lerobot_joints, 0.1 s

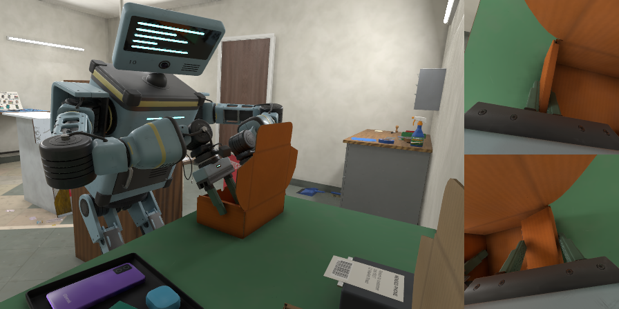R joints 103 36 -79 118 53 -85 80, 526 -100 70, 50 13 -86, 3 -99 -13, 64. L joints 119 31 -105 115 -124 76 -87, 523 105 22, 49 1 -87, 2 -100 0, 9. Torso joints 403. Base. Camera 962 -710 358, -57 80 -20, 81 59 4
{"right_j1.pos": 103.0, "right_j2.pos": 35.7, "right_j3.pos": -78.9, "right_j4.pos": 118.1, "right_j5.pos": 53.0, "right_j6.pos": -84.8, "right_j7.pos": 80.1, "right_grip.pos": 59, "left_j1.pos": 119.2, "left_j2.pos": 30.7, "left_j3.pos": -105.3, "left_j4.pos": 115.2, "left_j5.pos": -124.4, "left_j6.pos": 76.2, "left_j7.pos": -86.8, "left_grip.pos": 9, "t1.pos": 403.2, "forward.pos": 0.0, "left.pos": 0.0, "turn_left.pos": 0.0}

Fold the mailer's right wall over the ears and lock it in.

{"right_j1.pos": 103.7, "right_j2.pos": 33.2, "right_j3.pos": -81.2, "right_j4.pos": 116.4, "right_j5.pos": 51.8, "right_j6.pos": -88.4, "right_j7.pos": 79.5, "right_grip.pos": 59, "left_j1.pos": 118.8, "left_j2.pos": 30.5, "left_j3.pos": -105.7, "left_j4.pos": 115.3, "left_j5.pos": -125.7, "left_j6.pos": 76.1, "left_j7.pos": -86.0, "left_grip.pos": 7, "t1.pos": 402.9, "forward.pos": 0.0, "left.pos": 0.0, "turn_left.pos": 0.0}
